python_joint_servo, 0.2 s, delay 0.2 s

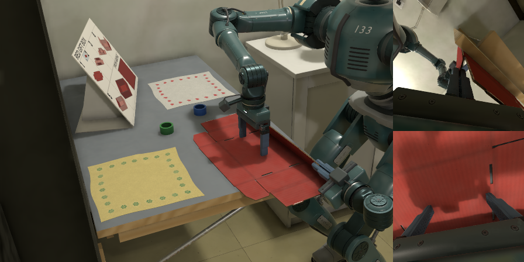R joints 96 19 -104 100 -87 77 -98, 421 -25 795, 1 0 -100, -4 -100 0, 110. L joints 7 57 -23 97 148 -73 109, 366 197 816, -3 -100 0, 88 -3 -48, 2. Torso joints 271. Base. Camera 1049 950 1488, -36 -79 -49, -89 45 -7
right.servo_j([1.671, 0.324, -1.824, 1.737, -1.517, 1.337, -1.708])
right.gripper.move(0.110)
left.servo_j([0.116, 0.992, -0.406, 1.694, 2.579, -1.282, 1.910])
left.gripper.move(0.002)
torso.move(0.271)
base.move(0.000, 0.000, 0.000)

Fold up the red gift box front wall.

right.servo_j([1.665, 0.321, -1.829, 1.736, -1.521, 1.333, -1.710])
left.servo_j([0.052, 0.976, -0.328, 1.734, 2.549, -1.288, 1.695])
left.gripper.move(0.003)
